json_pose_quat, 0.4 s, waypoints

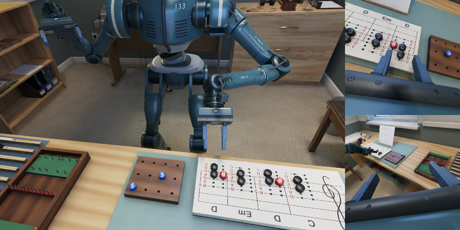R 294 -360 1099, 75 59 -31, 64 -76 10, 110. L 546 215 854, 81 5 -58, 6 -100 0, 45. Base. Camera 1001 184 1349, -76 -16 -63, -16 99 -6
{"right": {"position": [0.294, -0.360, 1.099], "rotation": [0.166, -0.749, -0.304, -0.565], "gripper": 0.110}, "left": {"position": [0.546, 0.215, 0.854], "rotation": [0.015, -0.889, -0.028, -0.456], "gripper": 0.045}, "base": [0.000, 0.000, 0.000]}

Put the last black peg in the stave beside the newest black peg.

{"left": {"position": [0.482, 0.211, 0.884], "rotation": [0.014, -0.891, -0.026, -0.454], "gripper": 0.059}}
